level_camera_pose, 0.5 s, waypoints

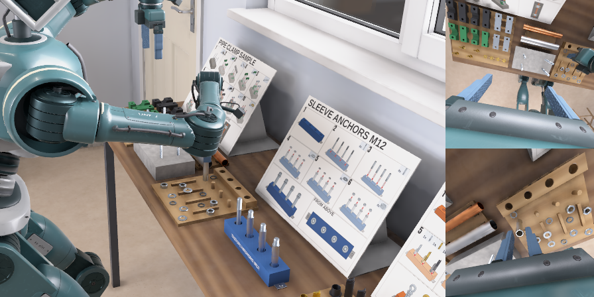R -20 699 1451, -1 100 -1, 14 -1 -99, 24. L -188 459 1645, 0 100 0, 40 0 -92, 110. Base. Camera 1547, 1 42 91, 100 -4 0
R495675613499600499514499401024 L453615661500600500540500408110 B500500500

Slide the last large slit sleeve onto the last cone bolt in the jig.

R495679613499600499514500401024
